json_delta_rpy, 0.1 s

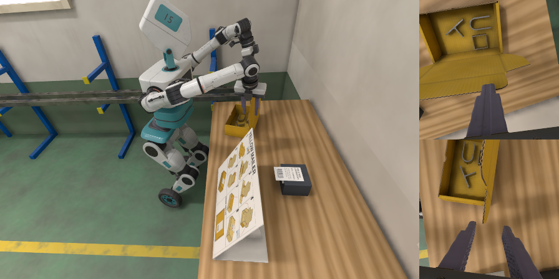R 562 -167 232, 1 26 -97, 100 -3 0, 46. L 540 80 297, 30 -1 -95, 3 100 0, 0. Base. Camera 700 -1043 820, -29 70 -65, 94 33 -7

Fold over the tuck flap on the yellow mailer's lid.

{"left": {"position": {"x": -3.5, "y": -0.2, "z": -2.7}}}
